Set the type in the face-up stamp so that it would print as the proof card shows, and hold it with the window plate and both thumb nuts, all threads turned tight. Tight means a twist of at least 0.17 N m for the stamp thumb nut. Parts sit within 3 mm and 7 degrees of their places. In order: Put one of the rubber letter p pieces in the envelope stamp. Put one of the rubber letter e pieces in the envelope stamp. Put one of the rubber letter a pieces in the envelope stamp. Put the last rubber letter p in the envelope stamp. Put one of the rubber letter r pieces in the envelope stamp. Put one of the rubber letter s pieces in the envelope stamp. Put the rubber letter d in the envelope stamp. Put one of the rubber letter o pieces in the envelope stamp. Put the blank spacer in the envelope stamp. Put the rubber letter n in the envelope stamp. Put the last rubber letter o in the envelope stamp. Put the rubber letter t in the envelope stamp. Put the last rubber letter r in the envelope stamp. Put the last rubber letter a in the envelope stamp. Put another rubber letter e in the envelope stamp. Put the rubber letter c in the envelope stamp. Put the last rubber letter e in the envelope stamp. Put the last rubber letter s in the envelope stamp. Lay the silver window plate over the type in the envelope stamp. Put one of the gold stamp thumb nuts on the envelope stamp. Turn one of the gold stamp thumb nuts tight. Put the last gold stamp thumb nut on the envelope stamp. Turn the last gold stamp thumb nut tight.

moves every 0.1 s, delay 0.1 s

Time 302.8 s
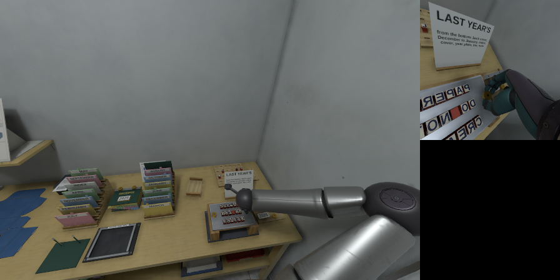C533 R549670352498600498566503575019t515531624i524565625m506564625r490540566l479539559e597569292

Rt503530487i497485495m499484493
Rt503526489i498486495m499486494r500500497l501500497
R500499500501504500500t502519493i498489496m500488495r500500497
R500500500500523500500t501514495i499491497m500490496l501501498
R500500500499545500500t501513496i499492498m500491497r500500497l500500498e477503542
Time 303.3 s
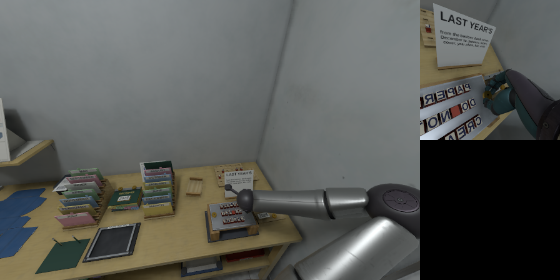C533 R549670352497600499569503573016t515533623i524564625m506563625r490540561l479540555e597569293

R500500501498564499500t501512496i499493498m500493497l500500498
R499499500498573499500t501514496m500492497r500501497l500500498
R499499500497577498500t502516495r500501497l500501498e473517550
R500499500497578498500t503518494i499493498m500491497
R500500500497578498500r500501498l500501499
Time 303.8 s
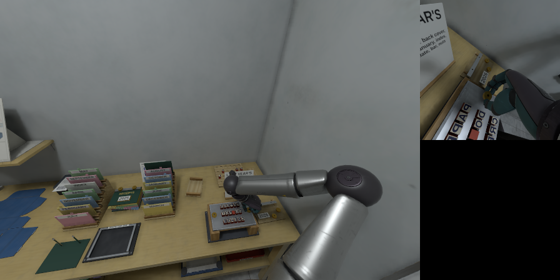C533 R549670352496600499600504491016t513532623i524563625m506563625r490541557l479540552e587573311

R500500499497578498500t504516495l500501499e494521524
R500500499497578499500
R501500499497579499500t504515495i499494498m499491496r499501499
R501499499497578499500
R501500499497578499500
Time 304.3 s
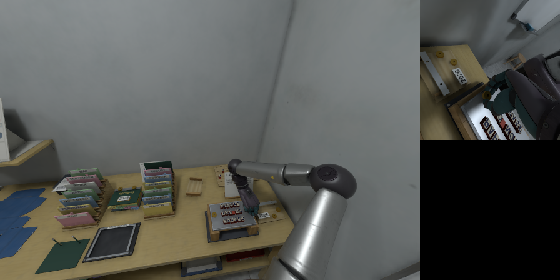C533 R549670352497600499543501410016t515532624i524563625m506563625r490542556l478541551e586579316

R501499499497578499500e523506483
R501499499498575499500t502512497i499495499m500494498e530507475
R501499499498557500500t501504499i500498499m500498499e529509477
R501499499499536500500t500499500i500501500m500501500
Rt500497500i500503500m500503500e514508490
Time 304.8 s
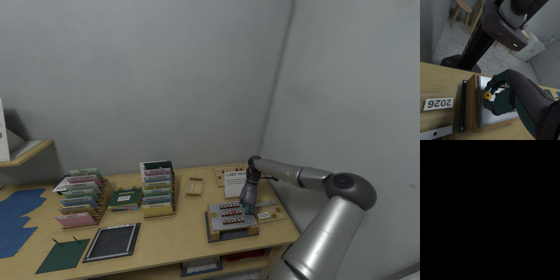C533 R550670352498600499458498409018t514531624i524564625m506564625r490542556l478542551e595582309

R500500499500507500500t501495500i500505500m500505500
Rt501492500i500508500m500508499r500500503l500500503
Ri500505500m500506500r500499504l500499503
Rr500498507l501498506
Rr500500504
